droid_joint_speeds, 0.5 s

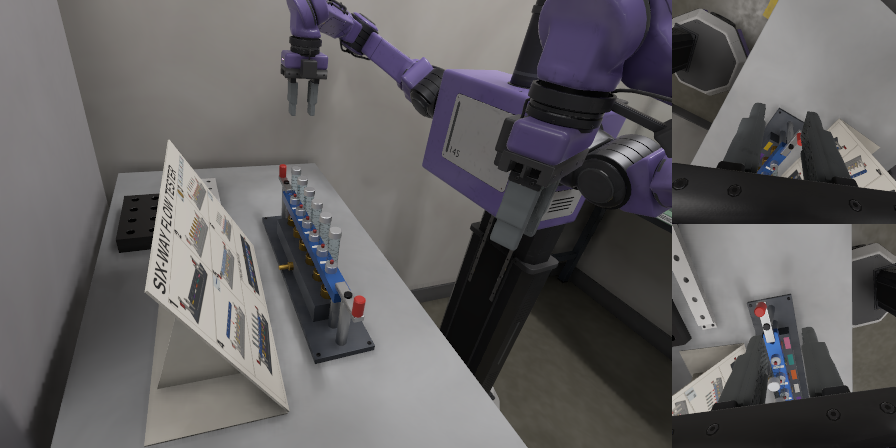R joints 139 65 64 114 -22 -123 4, 423 -276 285, 1 0 -100, -100 9 -1, 35. L joints 158 70 50 112 -11 -134 17, 398 330 327, 0 0 -100, 95 31 0, 36. Torso joints 760. Base. Camera 749 561 534, -40 -75 -53, -90 42 10

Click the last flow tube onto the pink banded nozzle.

done
